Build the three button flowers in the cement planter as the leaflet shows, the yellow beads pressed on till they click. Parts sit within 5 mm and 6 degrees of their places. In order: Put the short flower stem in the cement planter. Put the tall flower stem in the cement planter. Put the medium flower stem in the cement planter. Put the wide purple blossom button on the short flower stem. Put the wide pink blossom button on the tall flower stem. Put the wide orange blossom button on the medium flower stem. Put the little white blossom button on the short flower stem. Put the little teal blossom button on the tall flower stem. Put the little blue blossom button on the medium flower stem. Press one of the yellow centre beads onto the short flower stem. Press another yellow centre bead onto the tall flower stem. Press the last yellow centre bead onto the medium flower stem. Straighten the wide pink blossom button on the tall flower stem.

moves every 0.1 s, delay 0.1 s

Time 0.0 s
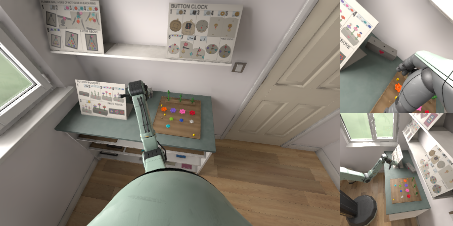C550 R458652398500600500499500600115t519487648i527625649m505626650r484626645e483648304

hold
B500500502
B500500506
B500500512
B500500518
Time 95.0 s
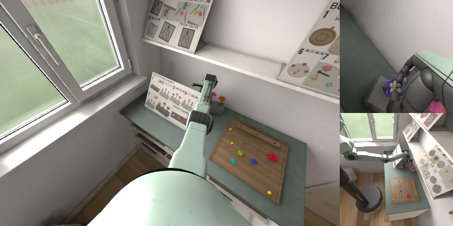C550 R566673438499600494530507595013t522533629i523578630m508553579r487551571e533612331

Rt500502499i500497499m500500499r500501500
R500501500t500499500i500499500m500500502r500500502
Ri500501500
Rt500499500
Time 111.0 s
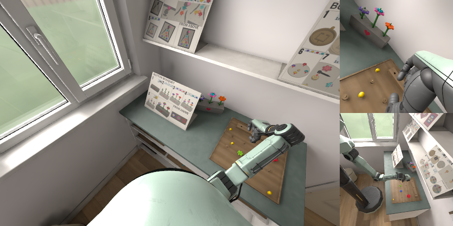C550 R623667345500600503521497598021t522528629i523584631m508552589r487548579e554648276

R521513451498499500500
R520512454
R519511459
R514508469498499500500
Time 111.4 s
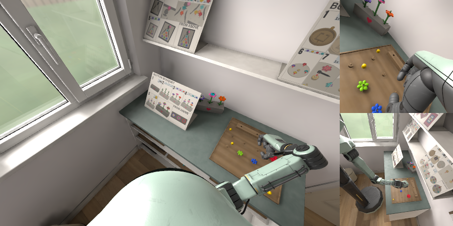C550 R633672324500600501520498598021t522528629i523584631m508552589r487548579e557649267

R509505479
R505502490499500500500
hold
hold
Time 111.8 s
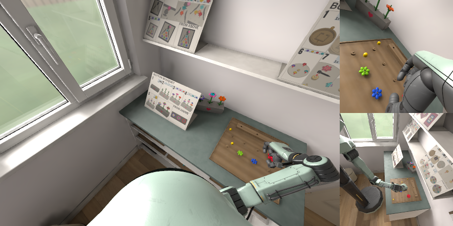C550 R636674316500600500519500598021t522528629i523584631m508552589r487548579e559649262

R499500500
hold
R500505500e500505500
R500513500e501513500
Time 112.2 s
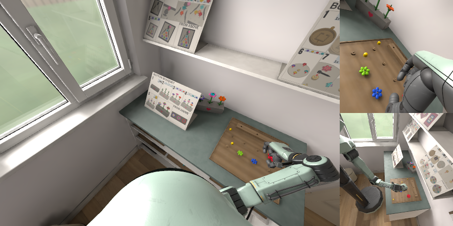C550 R636674316500600500519500598021t522528629i523584631m508552589r487548579e559649262

R500521500e500520500
R500524500e499522500
R500524500e499522500
R500521500e500521500
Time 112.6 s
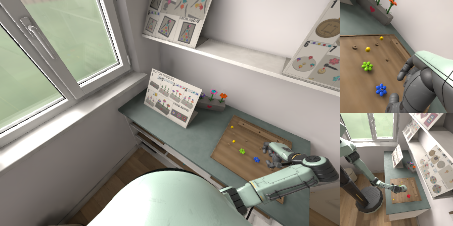C550 R636675316500600500519500598021t522528629i523584631m508552589r487548579e559648262

R500515500e501520500
R500507500
hold
hold
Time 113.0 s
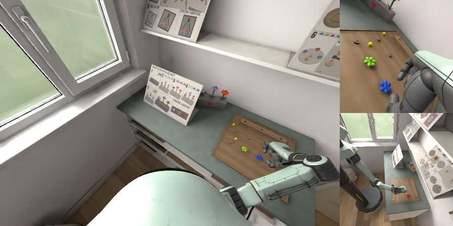C550 R636674316500600500519500598021t522528629i523584631m508552589r487548579e559649262

R499500500
hold
R499501501
R496503502
R492506504
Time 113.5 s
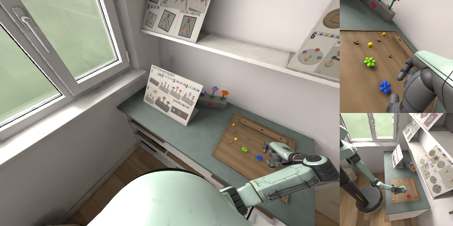C550 R636674317500600500519500598021t522528629i523584631m508552589r487548579e559649262

R492512505500501500500
R494516504
R496516502
R499513501
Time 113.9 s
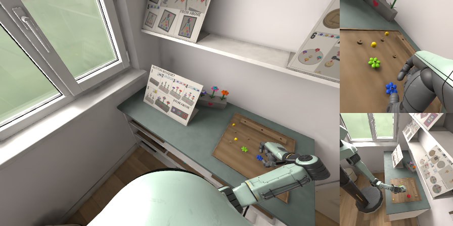C550 R633679318500600500520500598021t522528629i523584631m508552589r487548579e555651262

R500507500
hold
R499500500
hold
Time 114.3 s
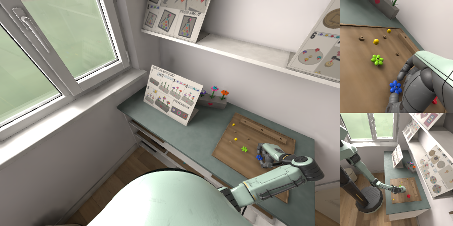C550 R633683319500600500520500598021t522528629i523584631m508552589r487548579e554652262

hold
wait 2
R500499500
hold
hold
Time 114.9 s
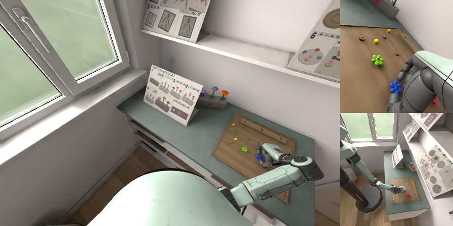C550 R633682319500600500520500598021t522528629i523584631m508552589r487548579e554652262

hold
R501500499
R502500499
hold
hold
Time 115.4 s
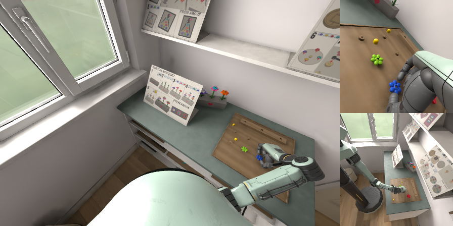C550 R633682318500600500520500598021t522528629i523584631m508552589r487548579e554652262

hold
Rt500504500i500496500
Rt500505500i501495500
Ri501495500
Ri501495500
Rt500501500i500495500
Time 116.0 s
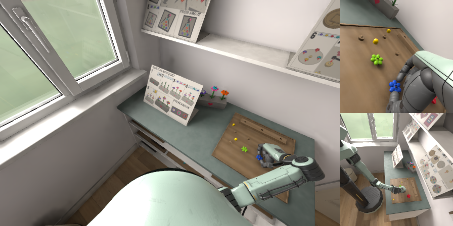C550 R633682318500600500520500598014t522533629i523579631m508552589r487548579e554652262

Rt500498499i500499499
Rt500500499i500498498m500500499r500500499
Rt501503498i501496497m500500496r500500496
Rt501504499i501495498
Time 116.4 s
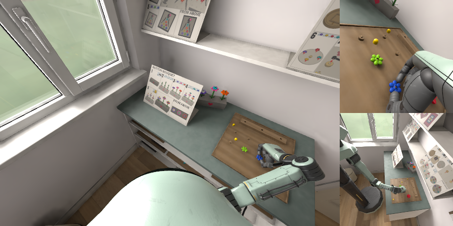C550 R633682318500600500520500598014t522532628i523577630m508552589r487548579e554652262

Rm500500496r500500496
R500498500t500505498i501493498m500500496r500500497
R500494500m500500496r500500497
R500490502m500500496r500501497
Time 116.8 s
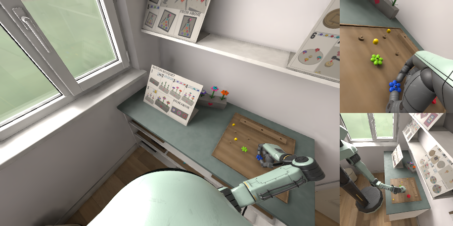C550 R633682318500600500520500598013t523533629i523578630m508552583r487549574e554652262

R499488506501500500500
R496488514m500500496r500501497
R492489526501500500500
R490488537501500500500m500501497r500501497
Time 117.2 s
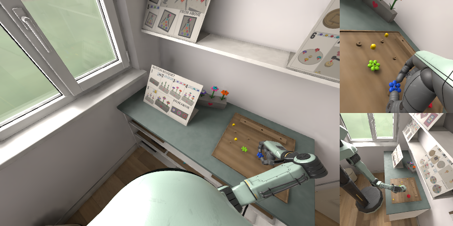C550 R632677322500600501520499598013t523533629i523578631m508552579r487550571e555651264

R487486545502501500500
R486484549503501500500
R486483550504501499500m500501499r500501499
R486483549504501499500
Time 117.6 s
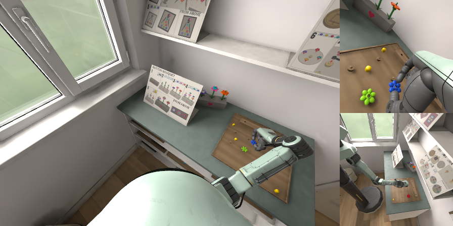C550 R627671340500600503521497598013t523533629i523578631m508553576r487551568e555649272

R486483548504501499500
R487482549504501499500
R486482549504501499500
R486481549505501499500
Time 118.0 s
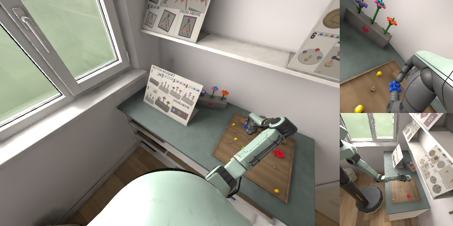C550 R621664362501600508523492597014t523533629i523578631m508554575r487551567e555645282

R486481548505501499500
R486480548505501498500
R487480548505501498500
R487480548504501499500
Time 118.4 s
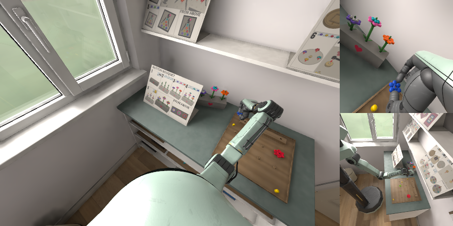C550 R615655384503599514524485596014t523533629i523578631m508554575r487551567e554640293

R487479548504501499500
R487479548504501499500
R487479547504501499500
R487479546504501499500
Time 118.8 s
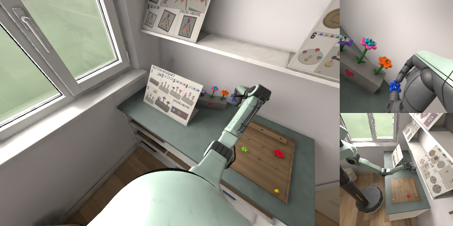C550 R610647406504598519525481595014t523533629i523578631m508554575r487551567e553631305

R488481542503501499500
R491485535502501499500
R494489525
R497493514502500499500
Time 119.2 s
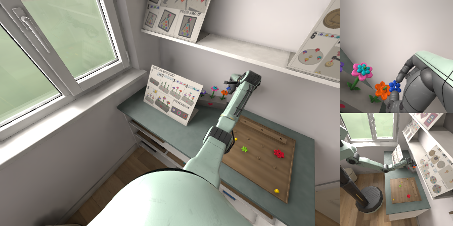C550 R605639424505597522526477594014t523533629i523578631m508554575r487551567e552620316

hold
R500500500t498505497
hold
hold
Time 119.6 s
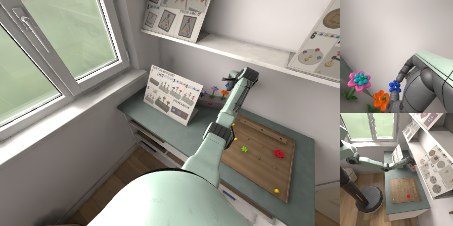C550 R604637428506597524526476593014t523533629i523578631m508554575r487551567e552617318

R500504500498500500500
R500508501495499501500
R500511502493498502500
R501512502491498502500
